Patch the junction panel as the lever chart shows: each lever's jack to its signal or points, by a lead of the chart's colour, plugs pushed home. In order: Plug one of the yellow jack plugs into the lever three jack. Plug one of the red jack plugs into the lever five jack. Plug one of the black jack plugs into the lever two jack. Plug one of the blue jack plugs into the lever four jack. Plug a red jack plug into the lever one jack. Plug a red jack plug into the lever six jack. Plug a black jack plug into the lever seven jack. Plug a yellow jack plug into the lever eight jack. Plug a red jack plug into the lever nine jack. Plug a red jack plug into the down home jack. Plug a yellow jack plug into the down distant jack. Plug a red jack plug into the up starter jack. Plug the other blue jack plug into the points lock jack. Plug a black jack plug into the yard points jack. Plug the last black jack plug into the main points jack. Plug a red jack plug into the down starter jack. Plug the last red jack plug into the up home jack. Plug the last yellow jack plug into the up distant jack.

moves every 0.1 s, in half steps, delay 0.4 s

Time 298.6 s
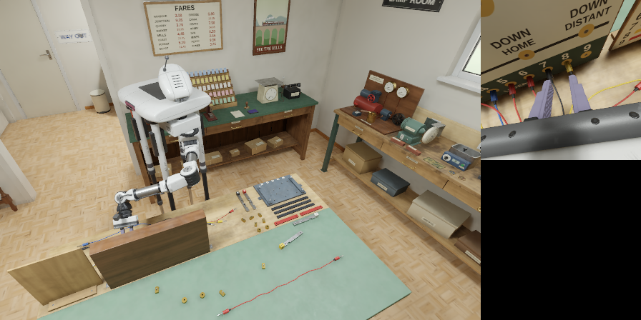C537 R366776441515573434402501479026e439716502

R575446536509562496500
R575448536509562496500
R576448534510562495500
R576446534509562494500
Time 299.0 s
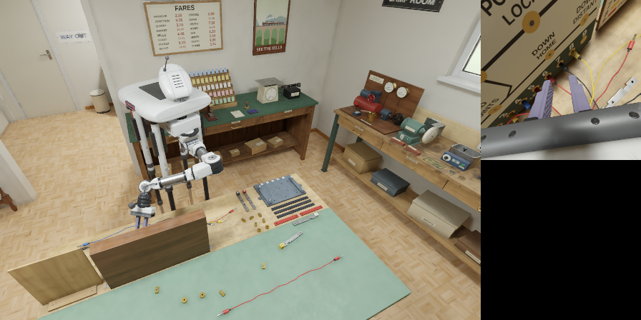C537 R380766448490578438402501517026e469708515

R576446534507562493500
R576448534507562493500
R576448534506562490500
R576448534506562490500
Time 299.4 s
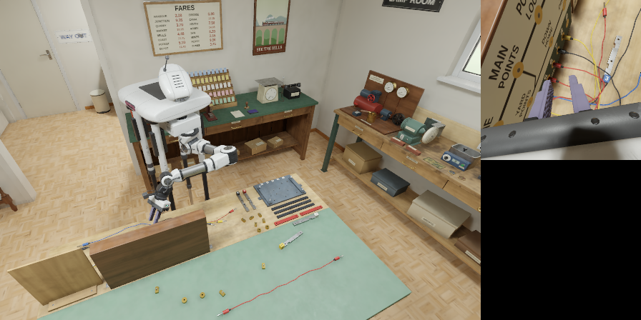C537 R397754456466583456422501562026e489705533

R577448535505562489500
R576448537504562490500
R577448535502562489500
R577448535500562488500
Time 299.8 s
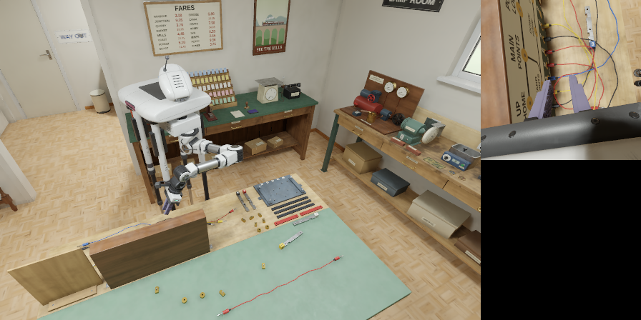C537 R413743464457587478456501590026e497709542

R576448534500562488500
R568454531499556490500e496462510
R558460528498548492500e495444518
R544470521500534493500e495450518
